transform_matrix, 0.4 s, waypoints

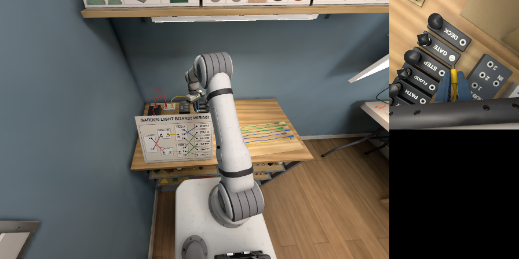R 647 83 131, -19 -11 -98, -61 79 3, 11. Base. Camera -3 145 772, 59 -4 -80, -7 -100 0
matrix: -0.771 -0.608 -0.189 0.647 -0.598 0.794 -0.112 0.083 0.218 0.027 -0.976 0.131; gripper: 0.011
base: 0.000 0.000 0.000

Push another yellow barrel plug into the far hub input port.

matrix: -0.635 -0.755 0.164 0.689 -0.714 0.655 0.249 0.109 -0.295 0.040 -0.955 0.151; gripper: 0.000
